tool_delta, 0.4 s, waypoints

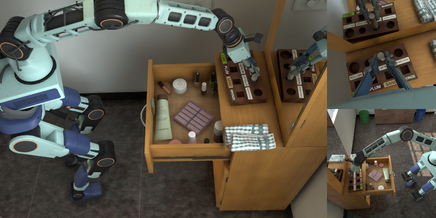R 282 981 823, 52 86 0, 0 0 -100, 20. Base. Camera 1817, -5 83 56, 100 6 0

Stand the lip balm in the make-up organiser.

R496500506500500500492 B500500500
